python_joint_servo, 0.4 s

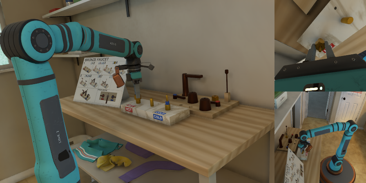R joints -23 -7 111 0 76 -130, 539 207 84, 1 0 -100, -45 -89 -1, 30. Base. Camera -113 -763 382, 54 81 -23, 81 -58 -11
arm.servo_j([-0.408, -0.120, 1.931, 0.002, 1.322, -2.266])
arm.gripper.move(0.030)
base.move(0.000, 0.000, 0.000)

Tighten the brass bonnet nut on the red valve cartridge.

arm.servo_j([-0.410, -0.117, 1.928, -0.002, 1.329, -2.252])
arm.gripper.move(0.018)
